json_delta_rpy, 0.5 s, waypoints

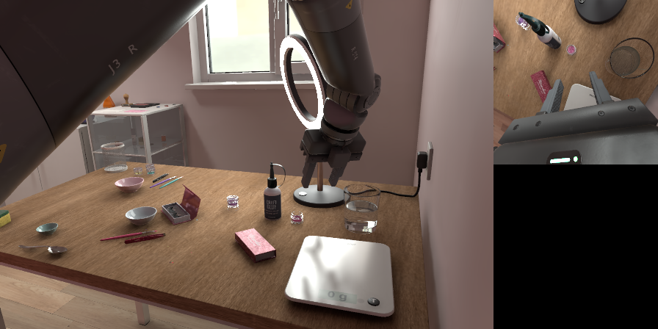R 657 372 136, 1 46 -89, 99 -16 -6, 52. Camera 251 -243 393, 35 89 -29, 92 -38 -4

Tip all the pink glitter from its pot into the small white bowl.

{"arm": {"position": {"x": 8.5, "y": 34.4, "z": -36.8}, "rotation": {"roll": 4.0, "pitch": -4.4, "yaw": 14.9}}}
